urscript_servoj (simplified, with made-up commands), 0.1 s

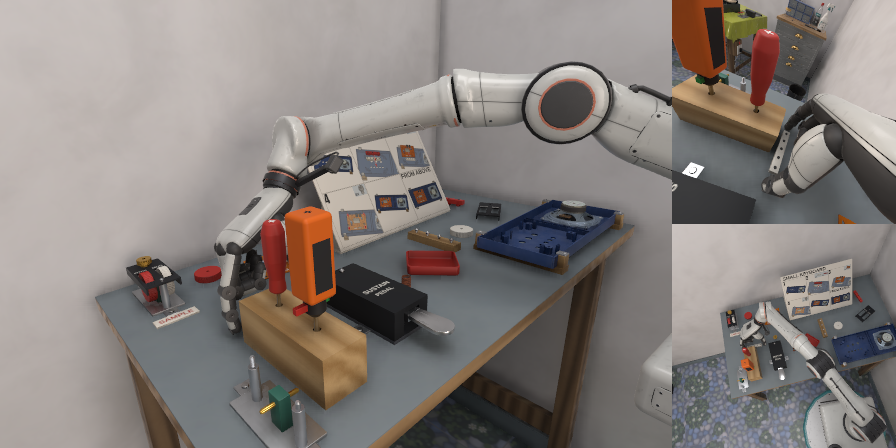R joints -31 59 44 16 87 -91, 593 514 25, -27 -1 -96, -3 100 0, 72, tips 22 3 177, 21 131 178, 9 62 106, -14 57 94, -30 55 85. Torso joints 441. Camera 55 762 364, 77 -55 -33, -59 -80 -4
servoj([-0.5490, 1.0306, 0.7739, 0.2733, 1.5151, -1.5947])
rq_move(120)
set_thumb([0.022, 0.003, 0.177])
set_index([0.021, 0.131, 0.178])
set_middle([0.009, 0.062, 0.106])
set_ring([-0.014, 0.057, 0.094])
set_little([-0.030, 0.055, 0.085])
set_torso([0.441])

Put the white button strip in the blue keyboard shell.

servoj([-0.5494, 1.0292, 0.7742, 0.2734, 1.5139, -1.5945])
rq_move(121)
set_thumb([0.022, 0.004, 0.177])
set_index([0.021, 0.128, 0.178])
set_middle([0.009, 0.062, 0.105])
set_little([-0.030, 0.056, 0.084])
